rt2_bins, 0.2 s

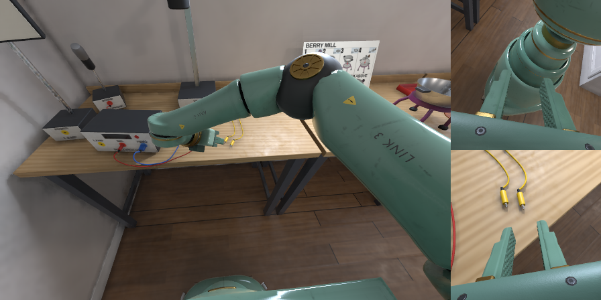R 541 -10 102, 48 -54 -70, -51 -81 28, 28. L 77 324 31, 7 -81 -59, -97 -19 14, 36. Base. Head -5 48. Camera 157 -7 479, 67 -6 -74, -9 -100 0

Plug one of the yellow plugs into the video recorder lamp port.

0 146 121 123 138 125 131 172 128 128 128 128 128 128 172 128 128 128 128 128
